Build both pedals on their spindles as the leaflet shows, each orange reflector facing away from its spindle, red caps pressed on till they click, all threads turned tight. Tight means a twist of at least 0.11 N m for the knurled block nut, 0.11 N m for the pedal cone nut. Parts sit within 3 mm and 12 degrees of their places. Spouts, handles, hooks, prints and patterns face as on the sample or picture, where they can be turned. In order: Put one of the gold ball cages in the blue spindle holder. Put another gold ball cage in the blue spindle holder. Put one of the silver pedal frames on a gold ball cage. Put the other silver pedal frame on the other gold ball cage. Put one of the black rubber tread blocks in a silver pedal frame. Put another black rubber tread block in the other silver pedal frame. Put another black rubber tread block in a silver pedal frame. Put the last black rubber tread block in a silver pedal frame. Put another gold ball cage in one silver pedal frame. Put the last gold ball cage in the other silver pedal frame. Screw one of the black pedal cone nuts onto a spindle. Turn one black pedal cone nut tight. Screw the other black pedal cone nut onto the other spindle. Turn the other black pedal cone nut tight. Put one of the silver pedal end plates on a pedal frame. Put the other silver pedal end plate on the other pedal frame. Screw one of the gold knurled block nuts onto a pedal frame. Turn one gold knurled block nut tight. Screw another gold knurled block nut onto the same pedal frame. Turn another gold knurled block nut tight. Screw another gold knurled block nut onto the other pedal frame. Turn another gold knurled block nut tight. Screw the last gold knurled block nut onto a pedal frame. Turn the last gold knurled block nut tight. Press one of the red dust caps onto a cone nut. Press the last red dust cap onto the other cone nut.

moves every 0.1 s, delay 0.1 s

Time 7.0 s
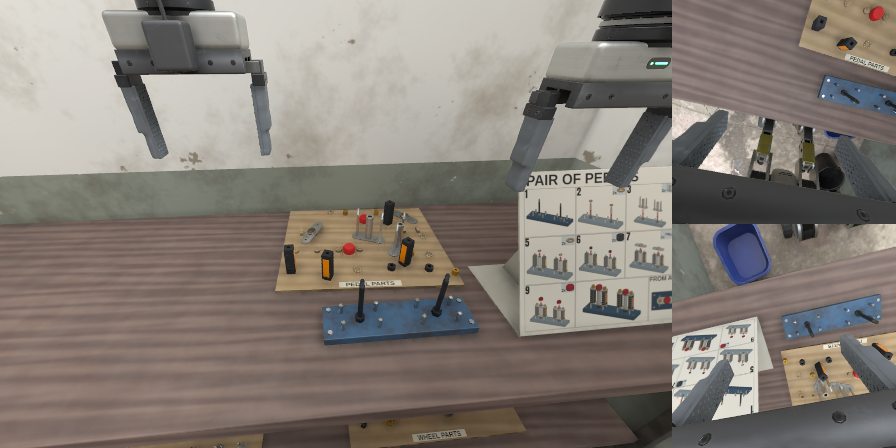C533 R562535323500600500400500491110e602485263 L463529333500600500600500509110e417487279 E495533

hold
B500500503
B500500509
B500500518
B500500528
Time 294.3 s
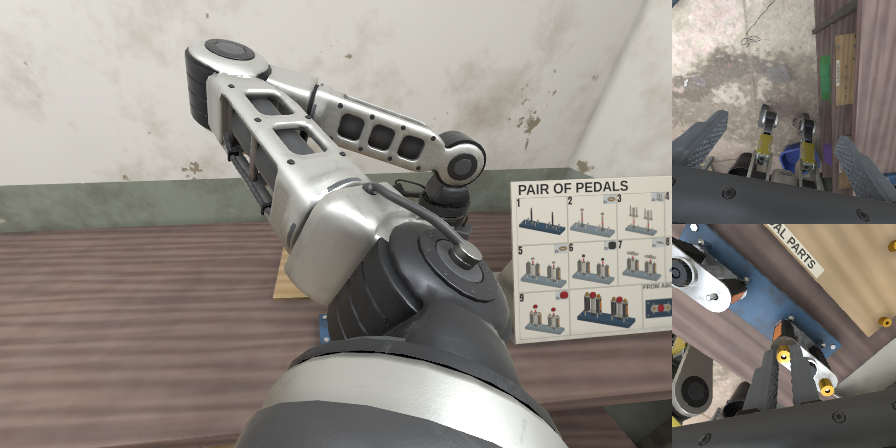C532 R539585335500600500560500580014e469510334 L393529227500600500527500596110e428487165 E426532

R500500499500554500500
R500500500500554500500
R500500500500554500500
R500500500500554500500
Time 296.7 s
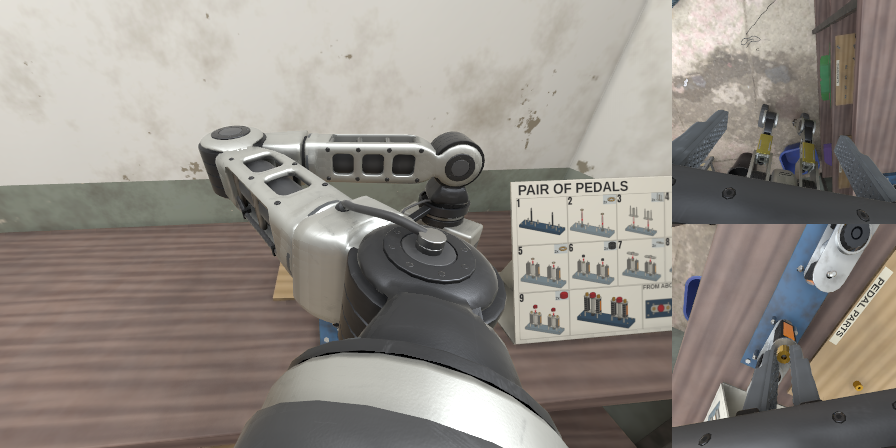C532 R539585335500600500439500579024e467532338 L394530227500600500527500596110e428487165 E426532

hold
R500500500500496500500
R500500500500476500500e500500500
R500500500500456500500
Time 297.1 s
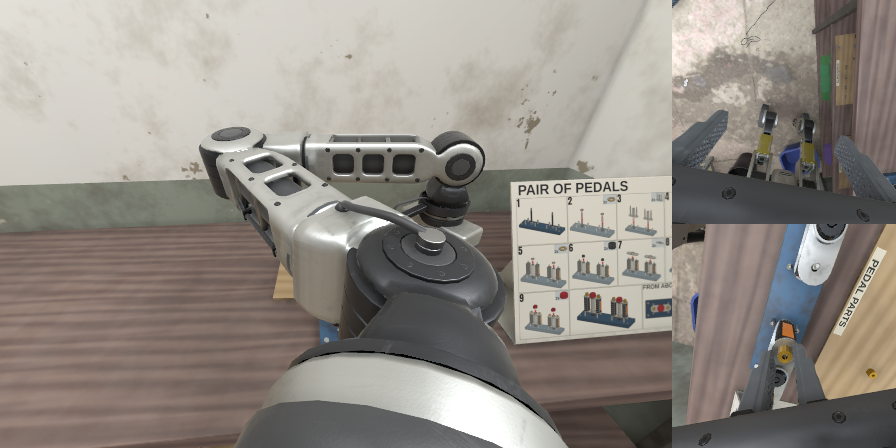C532 R539585335500600500437500577020e467532338 L394530227500600500527500596110e428487165 E426532

R500500500500448500500
R500500500500446500500
R500500500500446500500
R500500500500446500500
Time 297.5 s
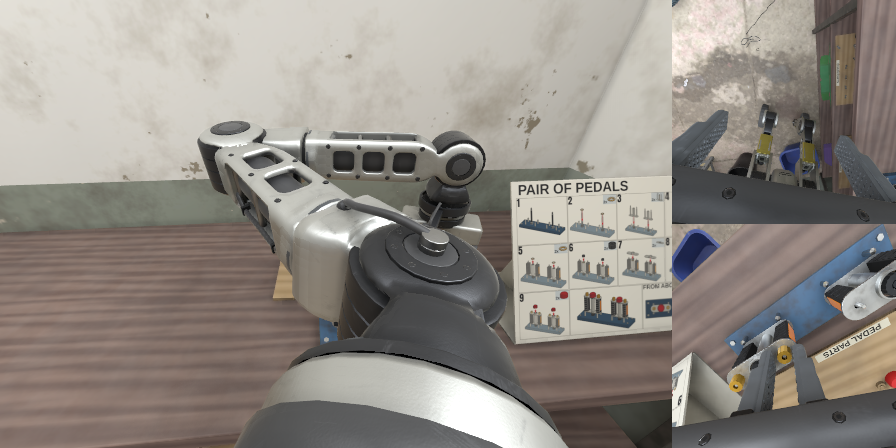C532 R539585335500600500402500520020e467530338 L394529227500600500527500596110e428487165 E426532

R500500500500446500500e501496500
R500500500500446500500
R500501500500446500500
R500500500500446500500
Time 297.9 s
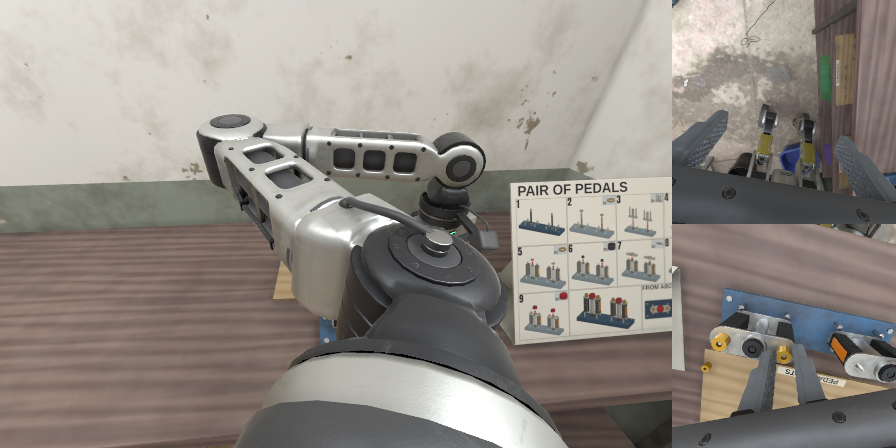C532 R539585335500600500419500442020e467528338 L394530227500600500527500596110e428487165 E426531

R500500500500446499500
R500500500500446499500
R500500500500446500500
R500500500500446500500
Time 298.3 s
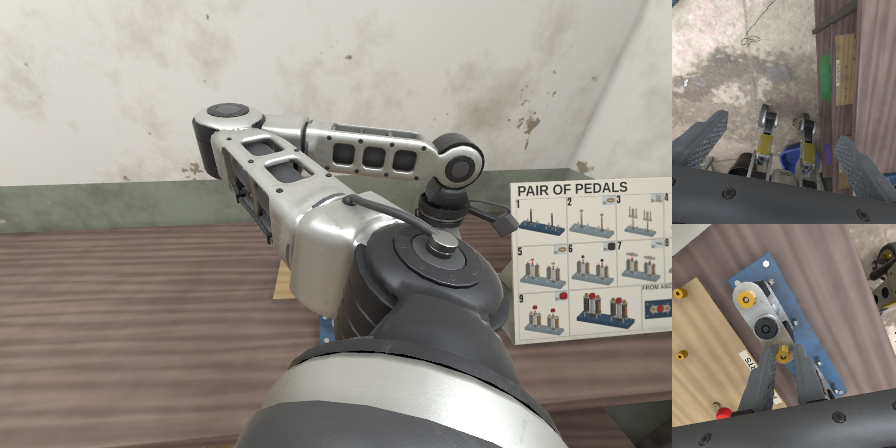C532 R539585335500600500498500400020e467523337 L393530227500600500527500596110e428487165 E426532

R500500500500446500500
R500500500500446500500
R500500500500446500500
R500500500500446500500
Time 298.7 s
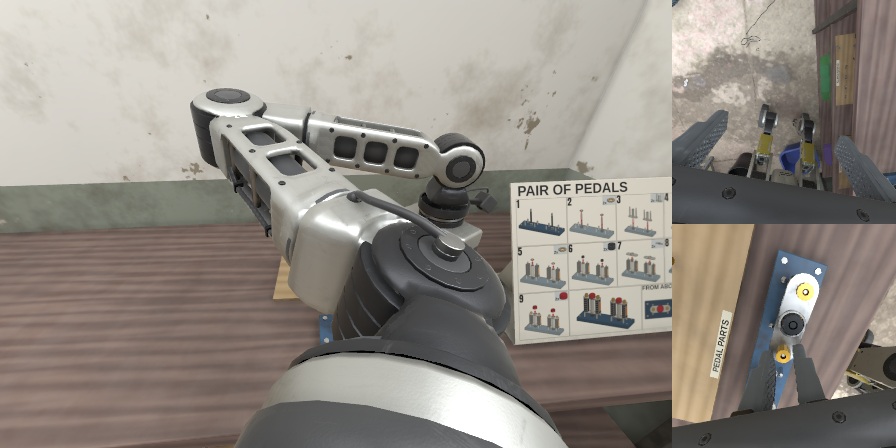C532 R539585335500600500565500424020e467520337 L393530227500600500527500596110e428487165 E426532

R500500500500446500500
R500500500500446500500
R500500500500446500500
R500500500500446500500
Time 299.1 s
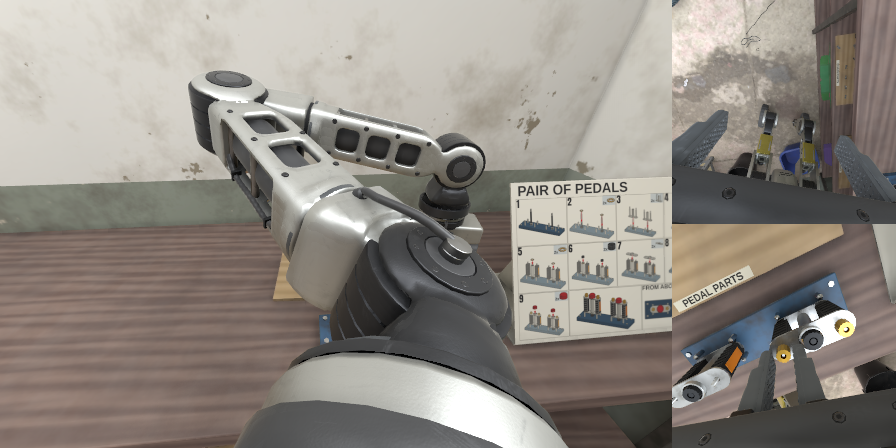C532 R539585335500600500600500496020e468516336 L393530227500600500527500596110e428487165 E426532

R500500500500446500500e501492497
R500500500500446500500
R500499501500446500500
R500499500500450500500
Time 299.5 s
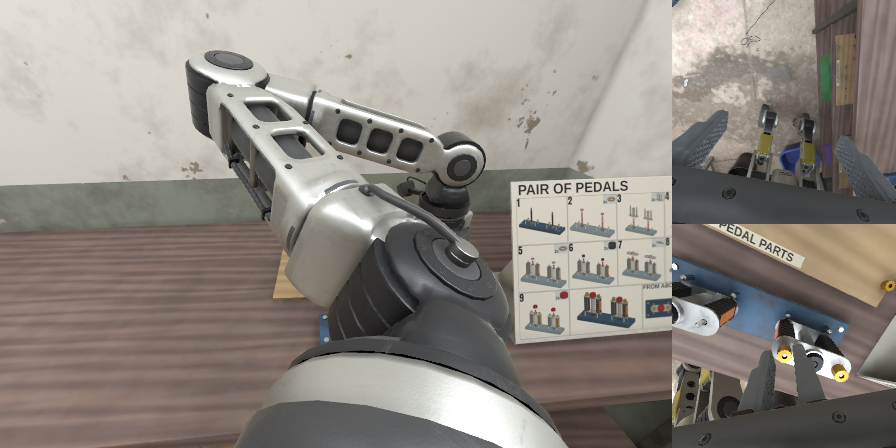C532 R539585335500600500571500571020e469511334 L393530227500600500527500596110e428487165 E426532

R500500500500469500500
hold
hold
R500500500500500500488
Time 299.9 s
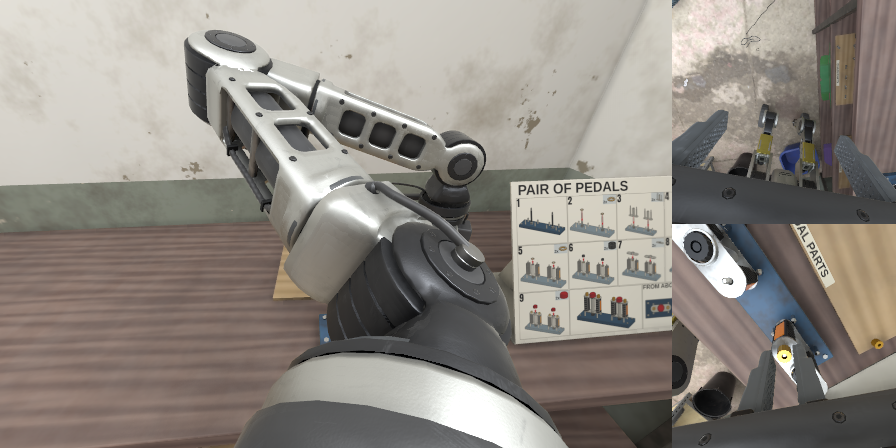C532 R539585335500600500530500595020e470507333 L393529227500600500527500596110e428487165 E426532

hold
hold
hold
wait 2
R500500500500523500500
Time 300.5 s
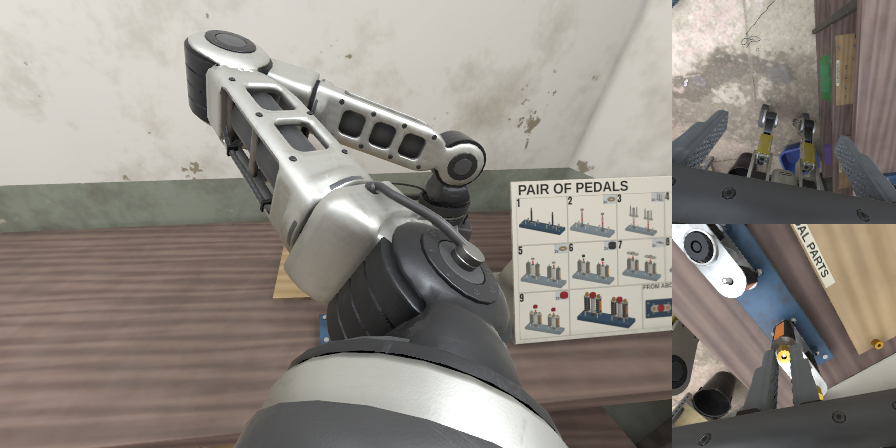C532 R539585335500600500530500595014e470507333 L394529227500600500527500596110e428487165 E426532

R500500500500545500500
R500500500500552500500
R500500500500553500500
R500500499500554500500e496515504
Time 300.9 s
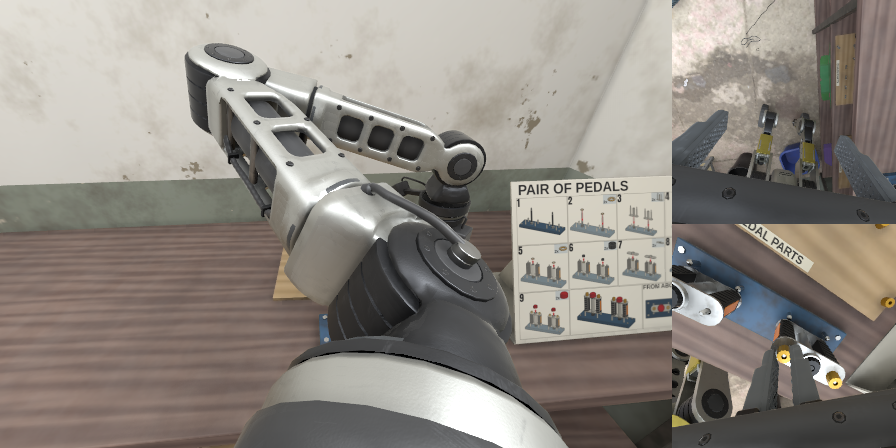C532 R539585335500600500574500567014e469511334 L393529227500600500527500596110e428487165 E426532

R500500499500554500500
R500500500500553500500
R500500500500553500500
R500500500500553500500
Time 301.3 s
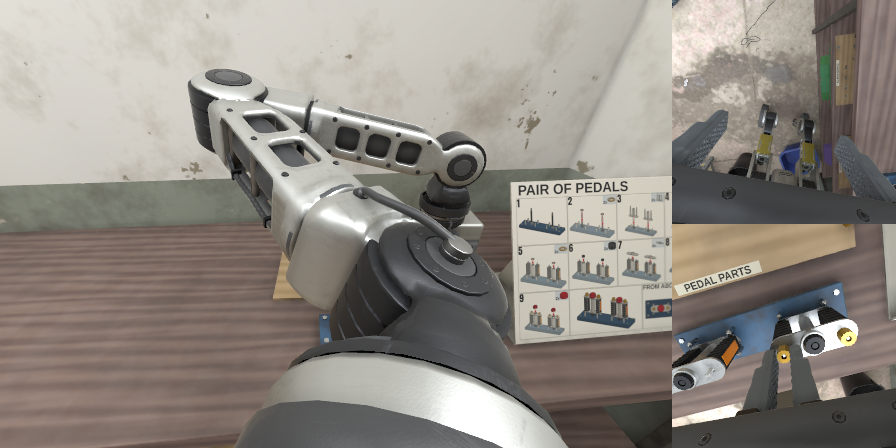C532 R539585335500600500600500491014e468516336 L394530227500600500527500596110e428487165 E426532

R500500500500553500500
R500500500500553500500
R500500500499554500500
R500500500499554500500
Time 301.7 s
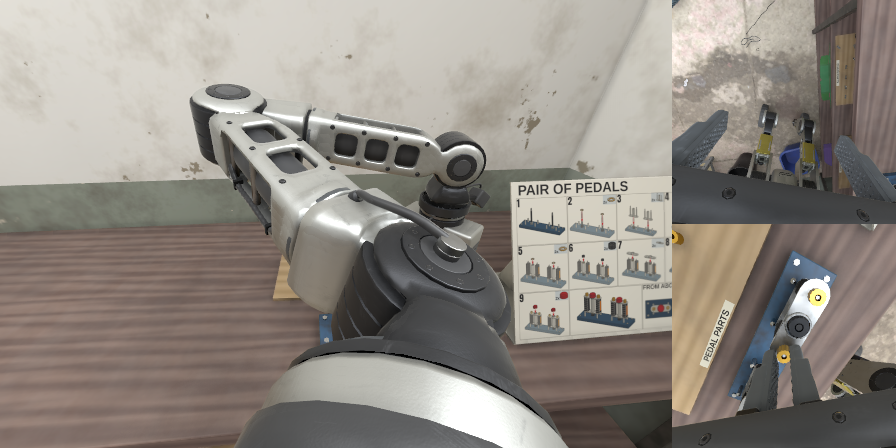C532 R539585335500600500562500422014e467520337 L394530227500600500527500596110e428487165 E426532

R500500499500553500500
R500500499500553500500e499512502
R500500500500553500500
R500500500500553500500
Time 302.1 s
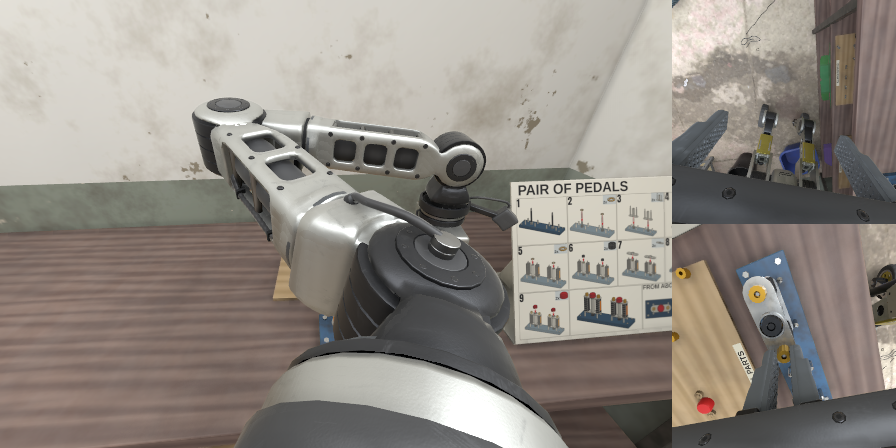C532 R539585335500600500486500401014e467524337 L394530227500600500527500596110e428487165 E426532

R500500500500554500500
R500500500500554500500
R500500500500553500500
R500500500500553500500
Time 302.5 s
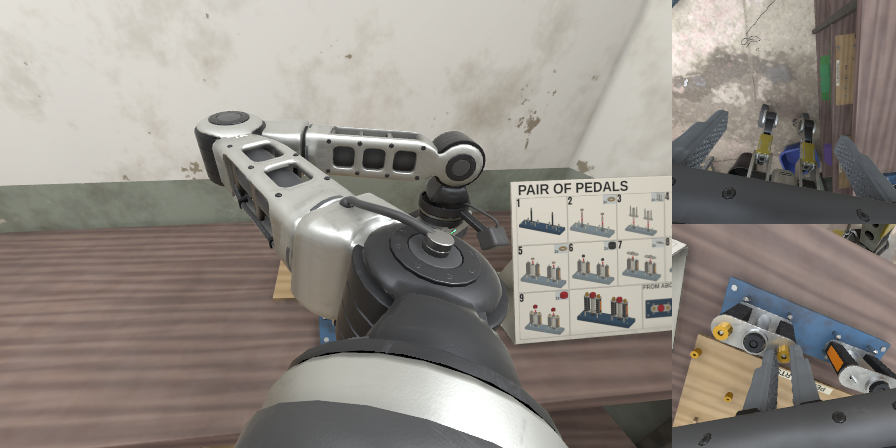C532 R539585335500600500418500443014e467528338 L393530227500600500527500596110e428487165 E426532

R500500500500553500500
R500500499500554500500
R500500500500554500500
R500500499500554500500
